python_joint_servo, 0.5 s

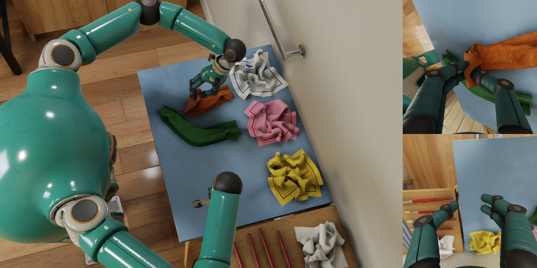R joints 113 84 -84 123 99 -80 -27, 429 -237 881, -1 0 -100, -1 100 0, 40, tips 0 -29 145, 12 28 147, -12 28 147. L joints 96 54 -66 80 -73 104 36, 479 177 828, -48 -6 -88, 86 -25 -45, 1, tips 0 8 143, 12 -10 146, -12 -10 146. Torso joints 391. Base. Camera 228 -532 2180, 15 38 -91, 96 -26 5
right.servo_j([1.965, 1.466, -1.463, 2.153, 1.730, -1.398, -0.468])
right.gripper.move(0.040)
right.move_thumb(0.000, -0.029, 0.145)
right.move_index(0.012, 0.028, 0.147)
right.move_middle(-0.012, 0.028, 0.147)
left.servo_j([1.667, 0.941, -1.152, 1.403, -1.270, 1.818, 0.633])
left.gripper.move(0.001)
left.move_thumb(0.000, 0.008, 0.143)
left.move_index(0.012, -0.010, 0.146)
left.move_middle(-0.012, -0.010, 0.146)
torso.move(0.391)
base.move(0.000, 0.000, 0.000)

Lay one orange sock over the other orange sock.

right.servo_j([1.967, 1.467, -1.461, 2.153, 1.732, -1.400, -0.468])
right.move_thumb(0.000, -0.030, 0.145)
right.move_index(0.012, 0.029, 0.147)
left.servo_j([1.754, 0.862, -1.367, 1.136, -1.021, 1.897, 0.577])
left.gripper.move(0.000)
left.move_thumb(0.000, 0.002, 0.141)
left.move_index(0.012, -0.004, 0.143)
left.move_middle(-0.012, -0.003, 0.144)
